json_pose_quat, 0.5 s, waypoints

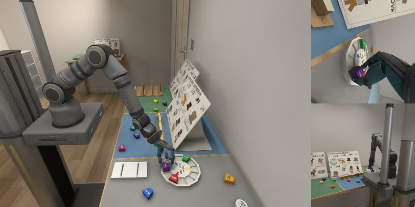R 530 -183 816, 0 -54 -84, 100 0 0, 17, tips 13 17 105, 13 56 105, 6 38 53. Base. Camera 484 -692 1386, 0 88 -47, 100 -2 -2
{"arm": {"position": [0.530, -0.183, 0.816], "rotation": [0.200, 0.678, 0.679, -0.199], "gripper": 0.017, "thumb": [0.013, 0.017, 0.105], "index": [0.013, 0.056, 0.105], "middle": [0.006, 0.038, 0.053]}, "base": [0.000, 0.000, 0.000]}

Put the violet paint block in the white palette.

{"arm": {"position": [0.529, -0.184, 0.805], "rotation": [0.202, 0.675, 0.681, -0.198], "gripper": 0.001, "thumb": [0.014, 0.033, 0.101], "index": [0.015, 0.041, 0.101], "middle": [0.006, 0.038, 0.052]}}
